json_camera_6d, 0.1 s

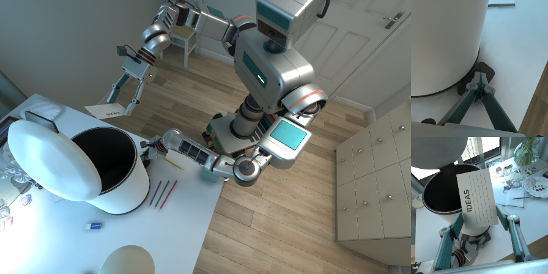R -309 -116 664, -54 83 15, -79 -56 25, 75. L -334 113 942, -74 41 54, -10 -85 52, 0. Camera 931, 12 -52 -85
{"right": {"position": [-0.309, -0.116, 0.664], "rotation": [-0.289, -0.014, -0.957, -0.791, -0.559, 0.247], "gripper": 0.075}, "left": {"position": [-0.334, 0.113, 0.942], "rotation": [-0.670, -0.330, -0.665, -0.096, -0.850, 0.518], "gripper": 0.000}}

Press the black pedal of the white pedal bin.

{"right": {"position": [-0.310, -0.062, 0.630], "rotation": [-0.261, -0.026, -0.965, -0.804, -0.548, 0.232], "gripper": 0.074}, "left": {"position": [-0.334, 0.117, 0.950], "rotation": [-0.679, -0.322, -0.660, -0.095, -0.852, 0.514], "gripper": 0.000}}
